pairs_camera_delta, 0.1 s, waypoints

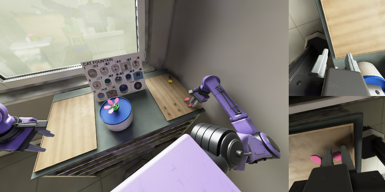R 362 58 711, -9 66 74, 37 72 -59, 23. L -401 185 387, 0 64 77, 2 -77 64, 44. Base. Head -32 50. Camera 613, 0 -64 -77

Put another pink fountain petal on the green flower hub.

R: position x=+0 y=+0 z=+0 rotation rx=-0.3 ry=+0.0 rz=-0.7 grip=-23 | L: position x=+0 y=+0 z=+0 rotation rx=-0.1 ry=-0.3 rz=-0.3 | base forward=+0 left=+0 turn_left=+0.0 | head pan=+0.1 tilt=+0.0
